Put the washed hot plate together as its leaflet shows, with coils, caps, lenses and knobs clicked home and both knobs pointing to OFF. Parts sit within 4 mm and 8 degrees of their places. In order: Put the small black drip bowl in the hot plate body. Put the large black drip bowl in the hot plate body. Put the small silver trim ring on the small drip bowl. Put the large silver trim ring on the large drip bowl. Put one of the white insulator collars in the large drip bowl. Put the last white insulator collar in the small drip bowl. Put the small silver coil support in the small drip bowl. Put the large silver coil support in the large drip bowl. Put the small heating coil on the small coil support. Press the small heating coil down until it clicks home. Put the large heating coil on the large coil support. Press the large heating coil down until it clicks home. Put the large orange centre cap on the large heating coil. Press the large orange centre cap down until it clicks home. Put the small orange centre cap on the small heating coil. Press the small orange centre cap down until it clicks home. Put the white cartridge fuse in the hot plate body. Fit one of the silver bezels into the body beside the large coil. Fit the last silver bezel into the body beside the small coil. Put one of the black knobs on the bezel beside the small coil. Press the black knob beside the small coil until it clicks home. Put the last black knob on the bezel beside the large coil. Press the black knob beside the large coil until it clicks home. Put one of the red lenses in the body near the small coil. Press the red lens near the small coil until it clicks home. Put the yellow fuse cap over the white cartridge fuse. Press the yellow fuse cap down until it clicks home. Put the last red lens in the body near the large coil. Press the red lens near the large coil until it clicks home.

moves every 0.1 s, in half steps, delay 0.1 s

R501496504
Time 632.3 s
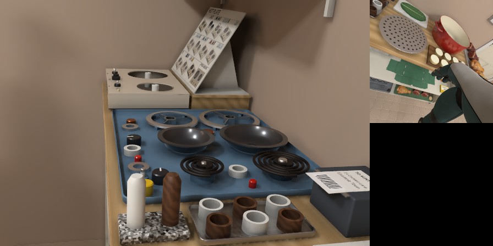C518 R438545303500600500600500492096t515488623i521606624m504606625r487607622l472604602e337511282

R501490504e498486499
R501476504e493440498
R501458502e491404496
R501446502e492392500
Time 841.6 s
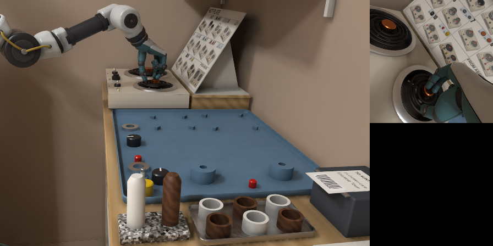C518 R476568570504600504575494566030t515522625i524567623m506567623r490540566l479539560e388542521

R505502503500500500500t500501500i499507503m501507504
Ri499508503m501508504
hold
R499506502497500503500m500507502
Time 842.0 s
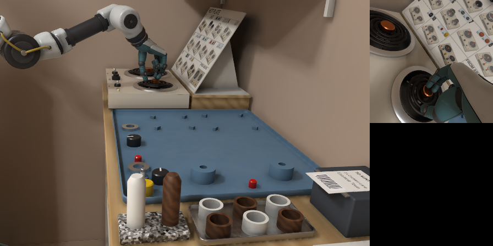C518 R477567570505600505574493566032t515523625i523572626m507569625r490540566l479539560e388543521

hold
hold
R497504503i501502501
R496502501497500503500m500506502
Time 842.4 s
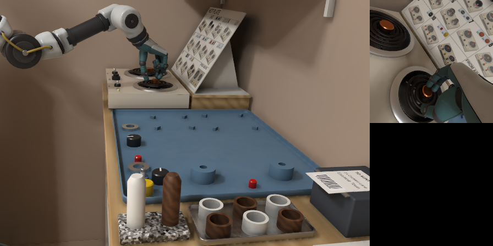C518 R477567570505600505575493566034t515523625i523573626m507571625r490540566l479539560e388543521

R492496500494500508500i501501500
R487488497491500511500t500503499i501496499m500501500
R489474489493504510500t501509498i500491498m500494498r500500499l500500499
R493464473497510505500t502519495i499487497m500487496r500500497l501500497
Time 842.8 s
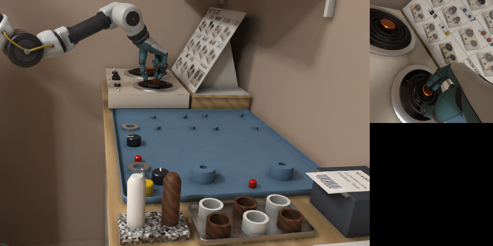C518 R475566569500600500575500566033t515525624i524571626m507574627r490540566l479539560e389541522

R499464442500522500500t503528490i498484495m499484494
R501476415500532500500t499494502i500502501m500501501r500500501l500500501
R503488399498538501500m500505502l500500502
R502496396498540501500m500506503
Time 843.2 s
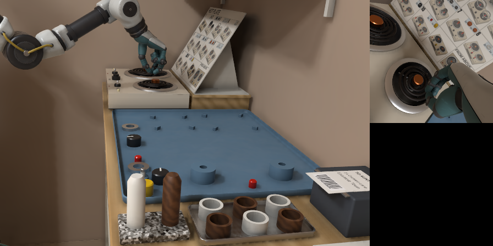C518 R476561554499600500587501550017t515534623i523564625m506566624r490540565l479539559e389545515

R502502394498540501500
R502502394500542500500t500498500
R502504394499542498500
R502504394498540499500
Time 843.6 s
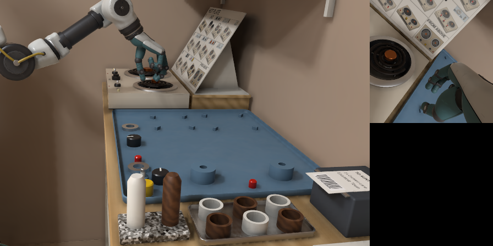C518 R477561535499600500596501526025t515527625i524567626m506567625r490540566l479539559e388550501

R502504394498540501500
R502504394498540501500
R502504394498542501500
R502504394500542500500
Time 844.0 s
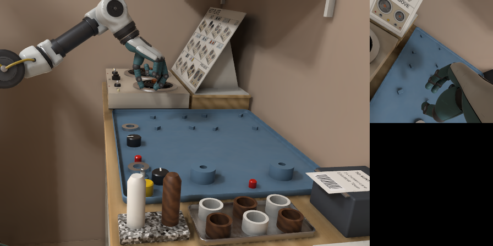C518 R478563513499600500600501498025t515527624i524567626m506567625r490540566l479539559e388551485

R502504396500540500500
R502504394498540501500
R502504394498542501500
R502504396498542499500
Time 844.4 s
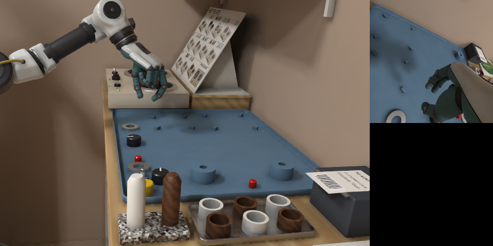C518 R479564492499600500595501470025t515527624i524567626m506567625r490540566l479539559e389548468

R502504394499540498500
R502504394500540500500
R504502393498542501500
R504504393498542501500
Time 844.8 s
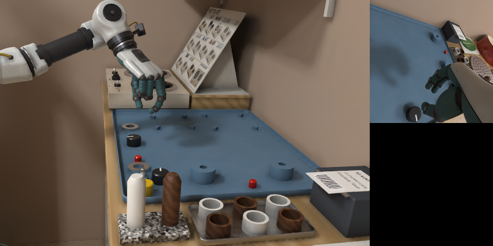C518 R481566470499600500583501444025t515527624i524567626m506567625r490540566l479539559e389542453

R502504396498540501500
R502504394500540500500
R502504396500540500500
R502506396498540499500
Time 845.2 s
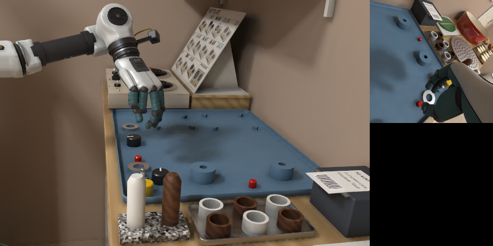C518 R482567448499600500564501423025t515527624i524567626m506567625r490540566l479539559e390534443

R501514398498540499500
R501520413498536501500
R500528440500526500500
R500530469500516500500
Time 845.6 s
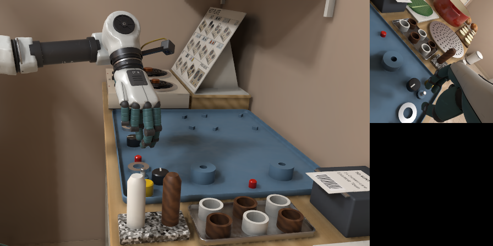C518 R483571429499600500542500409025t515527624i524567626m506567625r490540566l479539559e392531442

R497520488
hold
hold
hold
